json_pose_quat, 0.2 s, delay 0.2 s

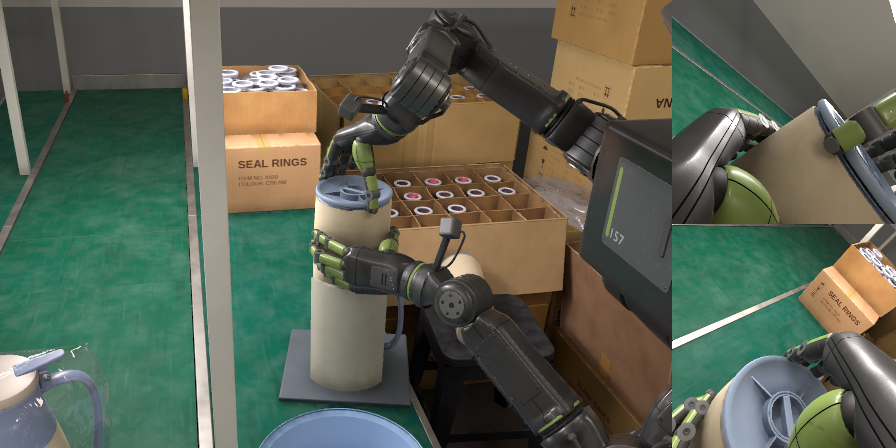R 484 -196 1036, 8 -3 -100, 38 -92 6, 96, tips 17 -17 120, 22 108 123, 5 110 124, -13 107 121, -28 101 104. L 477 -177 967, 3 -100 0, -100 -3 0, 96, tips 15 18 120, 21 -107 124, 4 -108 124, -12 -107 121, -28 -102 103. Camera 723 752 1449, -20 -88 -43, -98 21 3
{"right": {"position": [0.484, -0.196, 1.036], "rotation": [0.023, 0.980, 0.193, 0.038], "gripper": 0.096, "thumb": [0.017, -0.017, 0.120], "index": [0.022, 0.108, 0.123], "middle": [0.005, 0.110, 0.124], "ring": [-0.013, 0.107, 0.121], "little": [-0.028, 0.101, 0.104]}, "left": {"position": [0.477, -0.177, 0.967], "rotation": [0.492, 0.510, -0.493, 0.506], "gripper": 0.096, "thumb": [0.015, 0.018, 0.120], "index": [0.021, -0.107, 0.124], "middle": [0.004, -0.108, 0.124], "ring": [-0.012, -0.107, 0.121], "little": [-0.028, -0.102, 0.103]}}

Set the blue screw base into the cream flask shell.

{"right": {"position": [0.481, -0.201, 1.035], "rotation": [0.042, 0.992, -0.114, 0.032], "thumb": [0.010, 0.002, 0.123], "index": [0.020, 0.091, 0.128], "middle": [0.004, 0.099, 0.126], "ring": [-0.011, 0.101, 0.123]}, "left": {"position": [0.481, -0.178, 0.966], "rotation": [0.490, 0.514, -0.489, 0.507], "gripper": 0.095, "thumb": [0.015, -0.001, 0.124], "index": [0.020, -0.092, 0.127], "middle": [0.004, -0.100, 0.125], "ring": [-0.012, -0.102, 0.122]}}
